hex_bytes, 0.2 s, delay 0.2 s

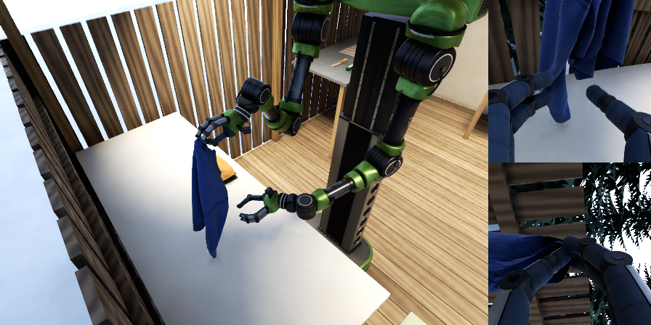R -152 529 718, -73 -4 -68, 2 -100 3, 0, tips 0 -5 145, 12 2 147, -12 6 147. L -54 880 720, -96 16 -23, -23 -1 97, 35, tips 0 27 145, 12 -26 146, -12 -26 147. Base. Camera 1134, -4 66 75, 100 5 0

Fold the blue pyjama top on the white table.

800800800800800800FFF8008008008008008008008008007F37F88FF8FB7B47DCB89800800800800800800800800800800800800
